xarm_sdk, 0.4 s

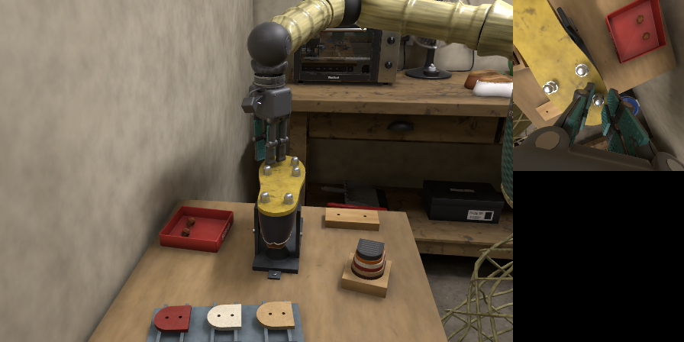R 689 49 174, 0 0 -100, 74 -67 0, 23. Camera 547 927 535, 18 -89 -41, -98 -19 -2
arm.set_servo_cartesian([688.6, 49.2, 174.1, -179.8, 0.2, 47.9])
arm.set_gripper_position(175)

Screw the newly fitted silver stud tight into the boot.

arm.set_servo_cartesian([688.5, 49.9, 173.9, -179.8, 0.2, 47.4])
arm.set_gripper_position(0)
